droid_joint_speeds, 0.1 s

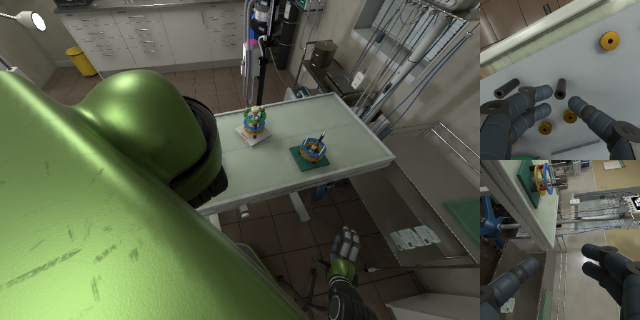R joints -25 -35 144 0 -68 0, 407 -71 198, 90 40 -17, 16 7 99, 49, tips 0 -34 145, 12 33 146, -12 33 146. L joints 88 21 90 27 -87 134, 144 759 85, -5 -4 -100, 79 61 -7, 18, tips 0 18 145, 12 -17 147, -12 -17 146. Torso joints 655. Base. Head 52 57. Camera 74 58 812, 34 43 -84, 79 -62 0

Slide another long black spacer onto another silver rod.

[0.00, 0.00, 0.00, 0.00, 0.00, 0.00, 0.61, 0.000, 0.000, 0.000, 0.000, 0.000, 0.000, 0.000, 0.000, 0.000, 0.00, -0.01, -0.07, 0.00, 0.08, -0.03, 0.86, 0.000, 0.000, 0.000, 0.000, 0.000, 0.000, 0.000, 0.000, 0.000, 0.000, 0.000, 0.000, 0.00, 0.00, 0.00]
